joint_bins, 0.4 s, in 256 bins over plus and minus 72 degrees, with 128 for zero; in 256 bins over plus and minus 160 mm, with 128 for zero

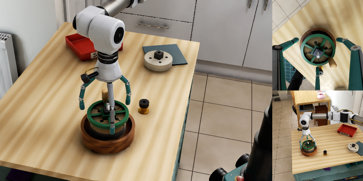R joints 76 32 -77 60 -104 88 -43, 671 -209 103, 0 0 -100, -36 -93 0, 156, tips 0 -85 199, 73 42 200, -73 42 200. Torso joints 432. Base. Camera 1166 629 932, -46 -65 -60, -83 55 4

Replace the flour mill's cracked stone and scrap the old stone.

128 128 128 128 128 128 128 228 128 128 128 128 128 128 128 128 128 128 128 128 128
